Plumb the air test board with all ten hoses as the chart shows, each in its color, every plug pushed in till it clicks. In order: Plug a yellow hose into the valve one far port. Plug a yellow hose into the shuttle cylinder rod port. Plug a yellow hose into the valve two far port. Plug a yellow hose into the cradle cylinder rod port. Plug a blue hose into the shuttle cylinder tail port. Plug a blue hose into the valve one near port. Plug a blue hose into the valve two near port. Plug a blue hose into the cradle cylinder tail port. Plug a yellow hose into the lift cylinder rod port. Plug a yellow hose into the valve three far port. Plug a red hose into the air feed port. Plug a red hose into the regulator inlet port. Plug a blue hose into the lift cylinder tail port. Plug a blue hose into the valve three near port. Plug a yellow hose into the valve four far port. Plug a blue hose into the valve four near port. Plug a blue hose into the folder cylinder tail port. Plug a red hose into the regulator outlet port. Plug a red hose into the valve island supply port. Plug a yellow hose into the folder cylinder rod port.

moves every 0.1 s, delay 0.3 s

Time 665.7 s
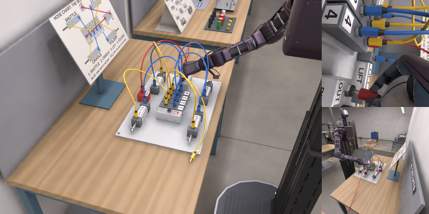C539 R527718579460568561414493450001t510531603i513550605m506538552r491537546l481536542e624662578

R502514499t509527486
R502513500
hold
Rt513527486
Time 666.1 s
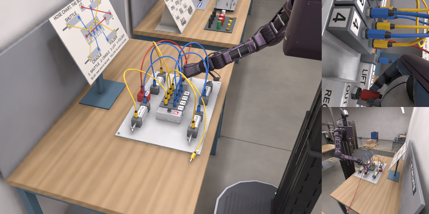C539 R528721578459568561414493450000t508531603i513551605m506538552r491537546l481536542e624663576

hold
hold
R501504501t510520492i504480492
R501501501t503506498i501494498e499496506
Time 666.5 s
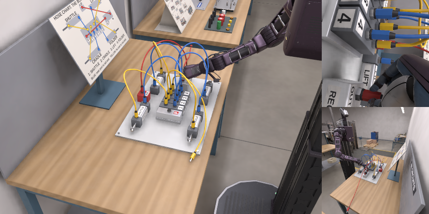C539 R528722578459567561414493450000t507532603i513551605m506538552r491537546l481536542e624663576

R501501501t499499500i500501500
R501501501t499497500i500503500
Rt500496500i500503500
R501499500
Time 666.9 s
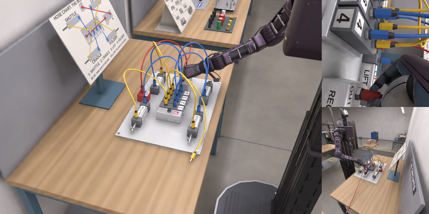C539 R528722578460568561414494450002t507531603i513553605m506538552r491537546l481536542e623662577

R502495496t500496500
R504491493
R506486490
R506483491500500501500t502498501i500499500m500499503r500499502l500499501
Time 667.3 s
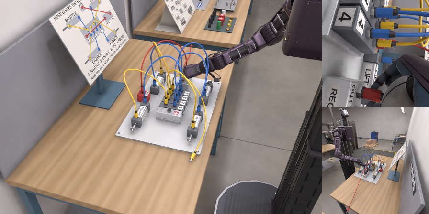C539 R528721578460568561413494450008t507527603i513557605m506538552r491537546l481536542e624662578

R505481504497500504500t504498501m500498506r500499503l501498504
R505480516495500506500t504498501m500499507r500498506l501498505
R517481514494500504500t504498501m500500506r500499503l500499503
R530483504495500500500r500498503l501498503
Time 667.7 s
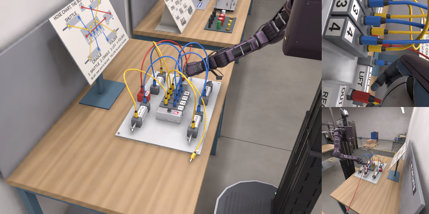C539 R530715576459568560414492450009t508524603i513556605m506537555r492536548l481535543e627660581

R534485498495500497500r500499503l501499502
R531486496495500496500m500500502r500499503l501499502
R528487497495500495500
R527487498494500495500i500501500r500500502l500500501
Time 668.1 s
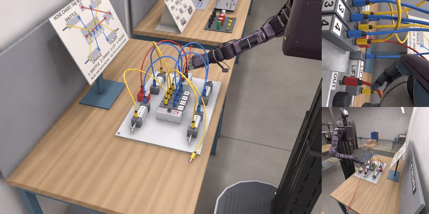C539 R540708580458572555414486451011t512522604i513556605m506537560r492534553l482532548e637654588

R527487499493501495500
R529486499492501494500e514470520
R529486499492501493500l500501501
R526487499492501493500i500499500
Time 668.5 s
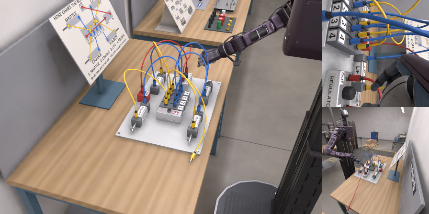C539 R552703579463579548413488453012t512522604i513556605m506537562r492533555l482532549e645645595

R517492499
R506496499
hold
hold
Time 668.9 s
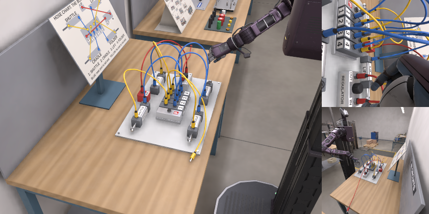C539 R562698579470586540411490455012t512522604i513556605m506537562r492534556l482533550e649634601

hold
hold
hold
R501498499
R509489502499500500500
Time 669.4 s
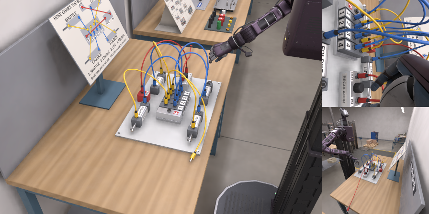C539 R563698579470586540411490455011t512522604i513556605m506537562r492534556l482533550e649634601

R517478506498500499500
R522466509496500498500
R522458510493500497500
R516452510490500495500
R508450510488500494500
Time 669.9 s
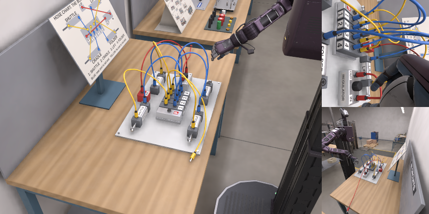C539 R567692580471587539411490455011t512522604i513556605m506537562r492534556l482533550e652622606

R500449511488500494500
R496449513489500495500
R494455513490500495500
R495464512492501496500
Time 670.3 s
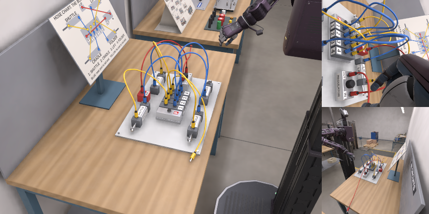C539 R573673584476594526411489457011t512522604i513556605m506537562r492534556l482533550e646586610

R496478508
R497491503498500500500
hold
hold
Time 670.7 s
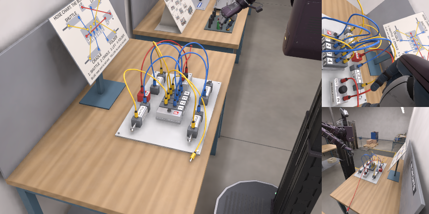C539 R572656589482597514410490458011t512522604i513556605m506537562r492534556l482533550e645567604

hold
B501498501
B504493503
B508485507
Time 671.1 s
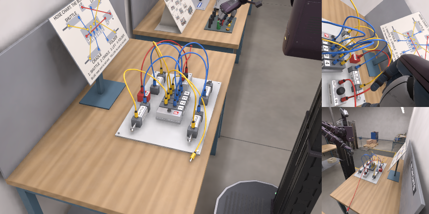C539 R571655590482598513410489458011t512522604i513556605m506537562r492534556l482533550e645567604

B512476511
R498502503 B517468515
B520462517
B524456520
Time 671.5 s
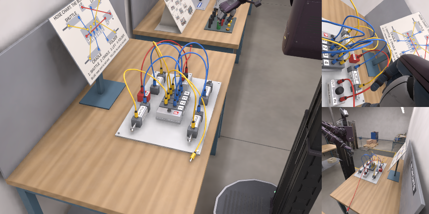C539 R569655592482597513410489457011t512522604i513556605m506537562r492534556l482533550e642568611

B526453522
B528449524
B529446526
B530445526
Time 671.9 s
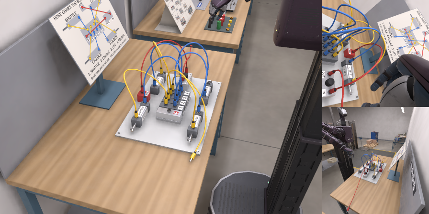C539 R560655609481597512413489452011t512522604i513556605m506537562r492534556l482533550e631568631

B530445526
B529447525
B527450524
B525454521
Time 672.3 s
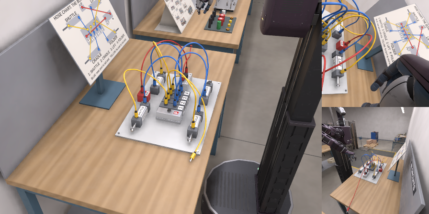C539 R546655628480598510417489446011t512522604i513556605m506537562r492534556l482533550e614568657

B522459519
B519465517
B516471514
B511479509
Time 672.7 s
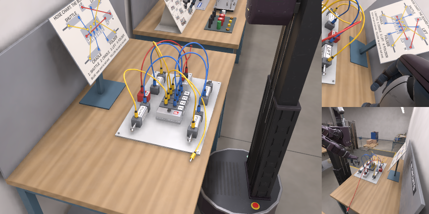C539 R531655645480598509421489440011t512522604i513556605m506537562r492534556l482533550e599567677

B507487506
hold
hold
hold
